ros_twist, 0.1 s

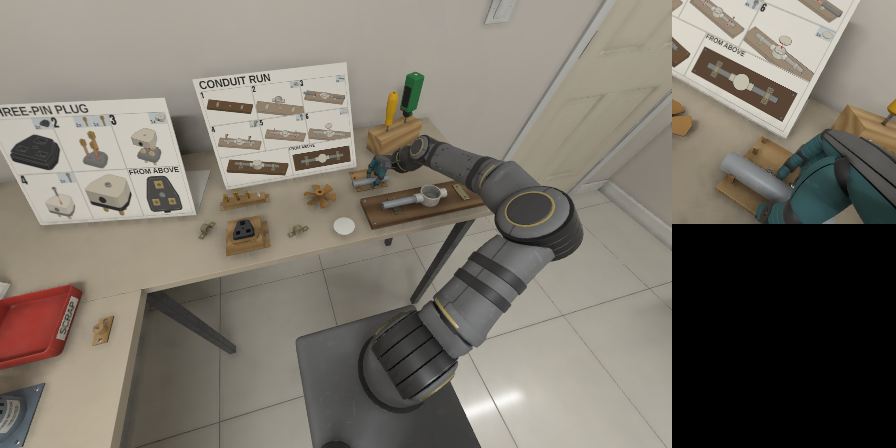R 554 -126 19, 0 39 -92, 100 -1 0, 19, tips 13 18 105, 13 61 106, 5 37 62. Base. Head -16 53. Camera 11 138 578, 58 -16 -80, -27 -96 0

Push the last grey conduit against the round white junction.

twist: {linear: {x: 0.000, y: 0.000, z: 0.000}, angular: {x: 0.00, y: 0.00, z: 0.00}}
gripper: {position: 0.010}
thumb: {thumb_x: 0.000, thumb_y: 0.000, thumb_z: 0.000}
index: {index_x: 0.000, index_y: -0.010, index_z: 0.000}
middle: {middle_x: 0.000, middle_y: 0.000, middle_z: 0.000}
cmd_vel: {linear: {x: 0.000, y: 0.000}, angular: {z: 0.00}}
head: {pan: 0.00, tilt: 0.00}
